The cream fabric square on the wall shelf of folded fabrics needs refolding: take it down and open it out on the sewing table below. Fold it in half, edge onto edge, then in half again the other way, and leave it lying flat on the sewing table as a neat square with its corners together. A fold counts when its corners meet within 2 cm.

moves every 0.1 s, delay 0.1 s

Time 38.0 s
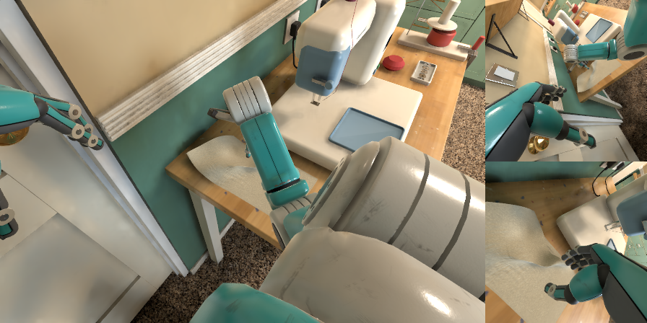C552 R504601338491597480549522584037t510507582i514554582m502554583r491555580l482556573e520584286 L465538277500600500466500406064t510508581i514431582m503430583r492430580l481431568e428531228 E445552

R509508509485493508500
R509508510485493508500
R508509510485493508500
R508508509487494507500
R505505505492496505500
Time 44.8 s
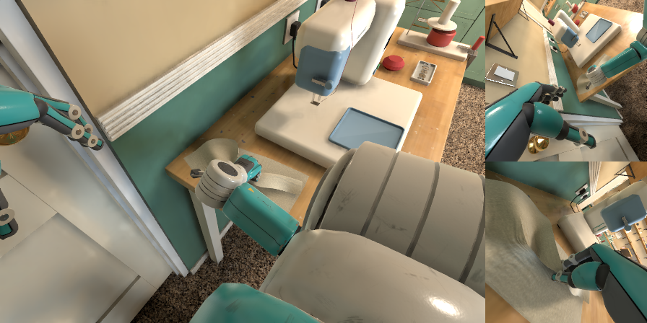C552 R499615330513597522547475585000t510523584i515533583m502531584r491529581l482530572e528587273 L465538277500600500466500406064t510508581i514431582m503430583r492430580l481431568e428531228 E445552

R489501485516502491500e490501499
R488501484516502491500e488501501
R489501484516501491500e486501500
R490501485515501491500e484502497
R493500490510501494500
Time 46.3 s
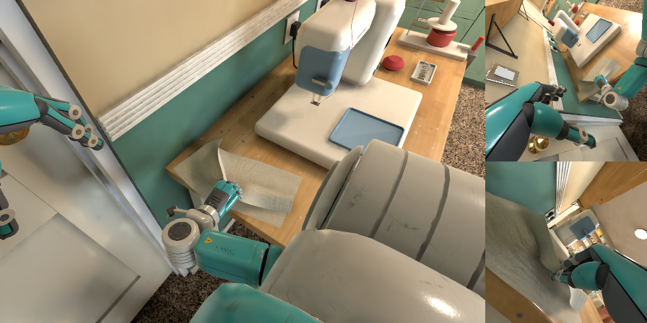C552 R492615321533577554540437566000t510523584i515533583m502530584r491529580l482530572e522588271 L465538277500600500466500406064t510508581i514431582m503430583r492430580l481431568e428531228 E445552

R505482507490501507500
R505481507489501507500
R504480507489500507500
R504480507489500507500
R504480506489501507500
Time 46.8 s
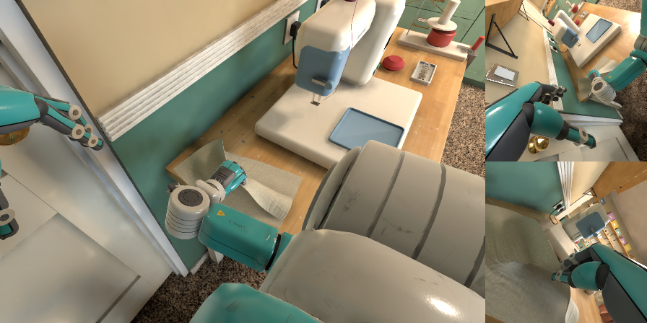C552 R494607325524589539547455576000t510523584i515533583m502531584r491529580l482530572e525587273 L465538277500600500466500406064t510508581i514431582m503430583r492430580l481431568e428531228 E445552

R503480505488501508500
R503480505487501508500
R503482505488501508500e485499507
R502489503492501505500e487500503
hold
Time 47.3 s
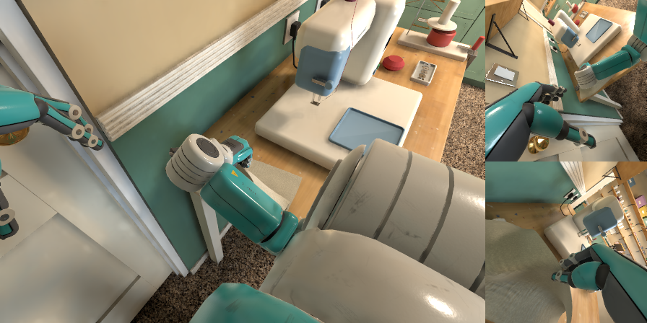C552 R495597328511598517553479582000t510523584i515534583m501531584r491529580l482530572e522587277 L465538277500600500466500406064t510508581i514431582m503430583r492430580l481431568e428531228 E445552

R500498499
hold
hold
R503506505494498503500
R505512511488496507500
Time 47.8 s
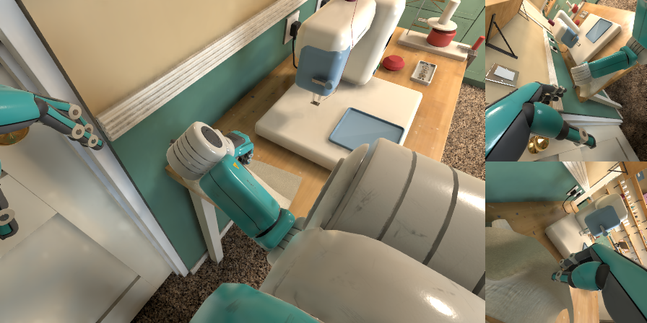C552 R495596328509598514554483582000t510523584i515534583m501531584r491529580l482530572e520587277 L465538277500600500466500406064t510508581i514431582m503430583r492430580l481431568e428531228 E445552

R506514513485496509500
R506514513486497509500
R506515513486497509500
R506515512486496508500
R504516509488497507500
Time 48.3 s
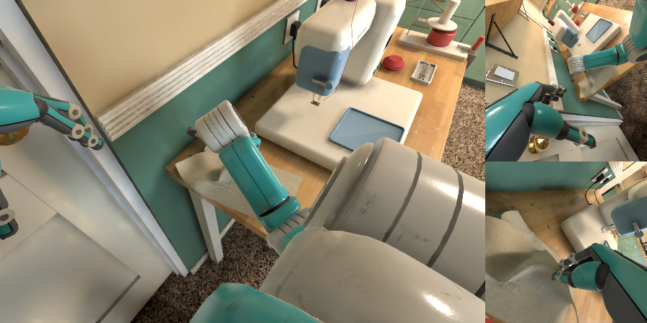C552 R497604335495599490549511586000t510524584i515534583m501531584r491529581l482530572e520585281 L465538277500600500466500406064t510508581i514431582m503430583r492430580l481431568e428531228 E445552

R503518506490498506500
R502519504490498506500
R502520503490498505500
R502520503491498504500
R502519503492499504500
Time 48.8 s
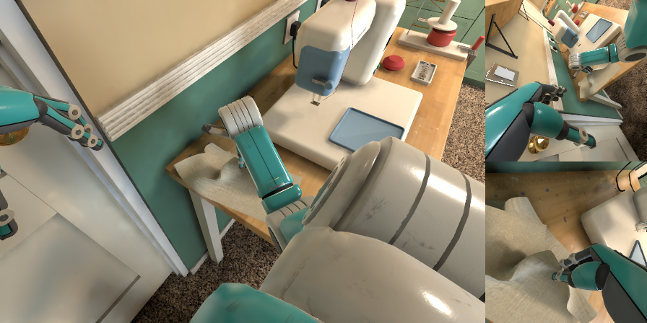C552 R498614338484594469542534584000t509524584i515534583m501531584r491529581l482530572e519584285 L465538277500600500466500406064t510508581i514431582m503430583r492430580l481431568e428531228 E445552

R501511501
R500503499499500501500
hold
hold
R501503499
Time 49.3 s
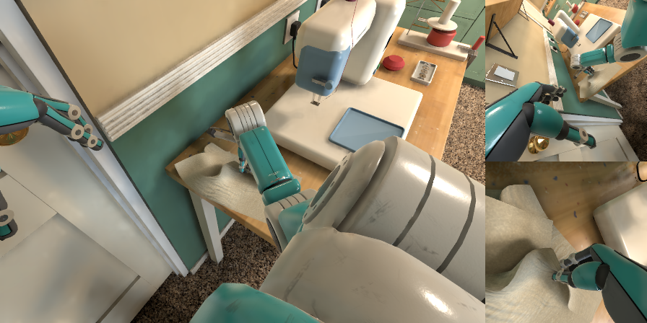C552 R499619339481591462540542581000t509524584i515534583m501531584r491529581l482530572e518583287 L465538276500600500466500406064t510508581i514431582m503430583r492430580l481431568e428531227 E445552

R501507499
R501508499
R502508498r501498499
R506505497500501500500
R511503497
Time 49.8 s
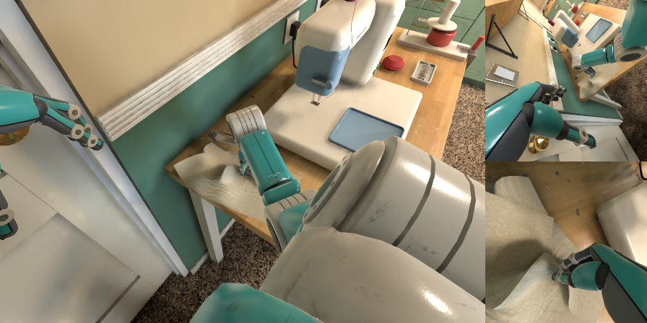C552 R499622339481591462540542581000t509524584i515534583m501531584r490532582l482530572e518583287 L465538277500600500466500406064t510508581i514431582m503430583r492430580l481431568e428531228 E445552

R513501497500502500500
R514501496500502500500
R514501496500502500500
R514501496500502499500
R514501496500503499500
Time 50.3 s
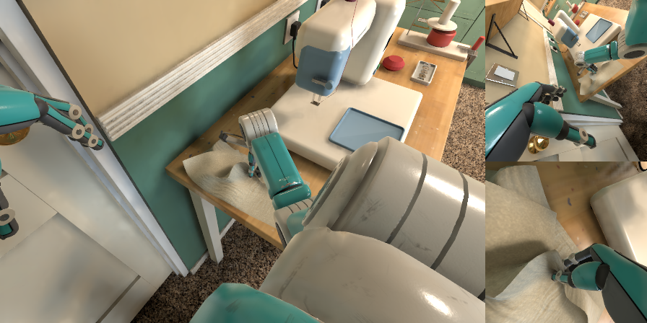C552 R505622338480591463542542580000t510523584i515533583m502531584r491530581l482530572e522584285 L465538277500600500466500406064t510508581i514431582m503430583r492430580l481431568e428531228 E445552

R514501496
R514501497500502500500
R514501498500502500500
R515501499501502499500
R514500499501502499500
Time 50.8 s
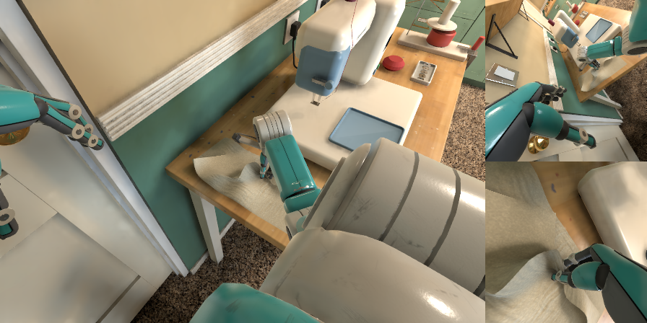C552 R511622337479591464545542579000t510523584i515533583m502530584r491529581l482530572e526584284 L465538277500600500466500406064t510508581i514431582m503430583r492430580l481431568e428531228 E445552

R514500500501503499500
R514501500501503499500
R514501500502502499500
R514501500502502499500
R514501500501502499500
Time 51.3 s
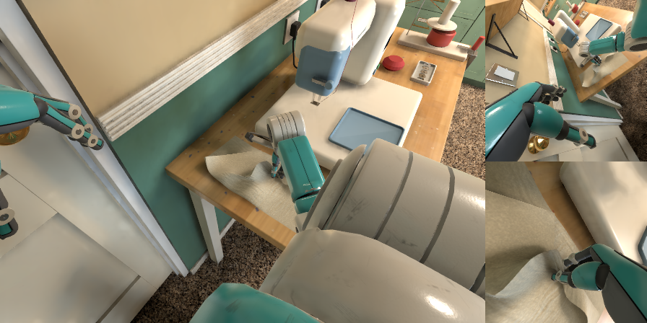C552 R518622338478592466549540577000t510523584i515533583m502530584r491529581l482530572e529584283 L465538277500600500466500406064t510508581i514431582m503430583r492430580l481431568e428531228 E445552

R514501500501502499500
R514501500501502499500
R513501500501502499500
R509501500
hold
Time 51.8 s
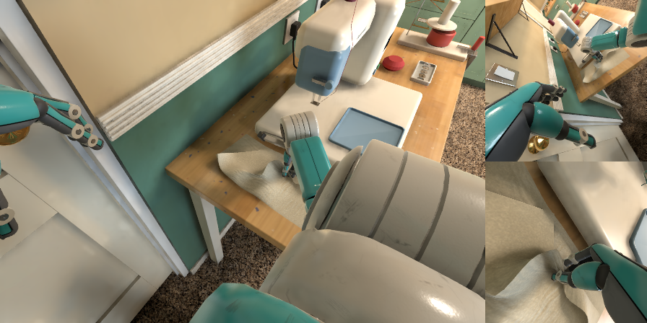C552 R524622339478592469552538576000t510523584i515533583m502530584r491529581l482530572e532584282 L465538277500600500466500406064t510508581i514431582m503430583r492430580l481431568e428531228 E445552

hold
hold
R499486498506496496500
R497471496511491493500
R494464495512489493500
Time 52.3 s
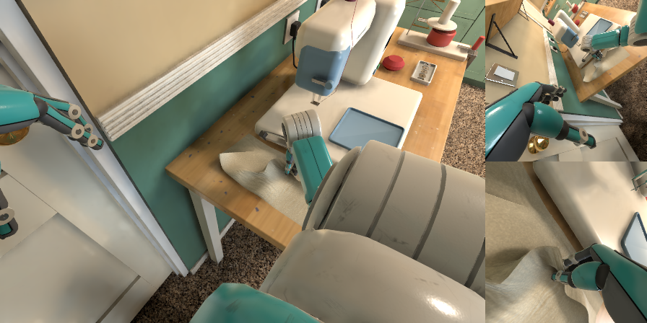C552 R526620339481594471552534578000t510523584i515534583m501531584r491529581l482530572e532584281 L465538277500600500466500406064t510508581i514431582m503430583r492430580l481431568e428531228 E445552

R490465494510490495500e508499496
R481473497505493498500
R472483500499496500500
R467491503495499502500
R466495502493500503500
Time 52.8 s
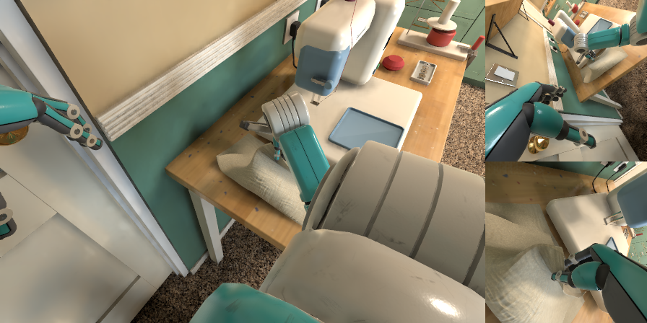C552 R516605338491598480541522588000t510523584i515534583m501531584r491529580l482530572e533584281 L464538277500600500466500406064t510508581i514431582m503430583r492430580l481431568e428531228 E445552

R468497496
R472498488500501500500
R480500478508501497500
R487501472514502494500
R492501470517502492500e508507472
